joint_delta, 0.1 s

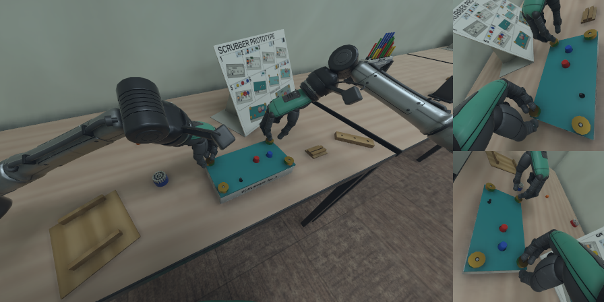R joints 93 45 -61 84 105 -82 -52, 599 -149 71, -1 1 -100, 5 100 1, 16, tips 15 32 124, 24 62 126, 6 62 125, -10 40 66, -21 39 60. L joints 85 43 -60 128 52 -88 52, 502 52 71, -1 0 -100, -93 37 1, 16, tips 15 -31 124, 24 -62 125, 6 -63 125, -10 -40 66, -22 -39 60. Torso joints 91. Base. Head 0 26. Camera 244 0 370, 69 0 -72, 0 -100 0

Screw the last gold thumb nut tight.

R500502499506494506513504t500497500i500504500m500503500r499500500l500500500 L499502501497506509485505t500504500i500495500m500496500r500500500l500500500 B500500500
